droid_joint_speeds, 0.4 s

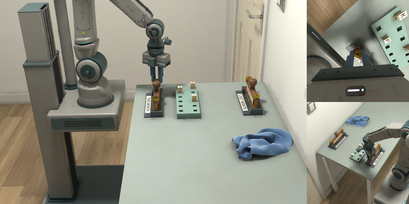R joints 7 -5 3 140 0 46 116, 337 -17 858, -1 0 -100, 87 -50 -1, 23. Torso joints 369. Camera 405 -1619 1594, -5 88 -47, 100 3 -4

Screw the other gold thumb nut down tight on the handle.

[0.00, 0.00, 0.00, 0.00, 0.00, 0.00, 0.02, 0.58, 0.000]
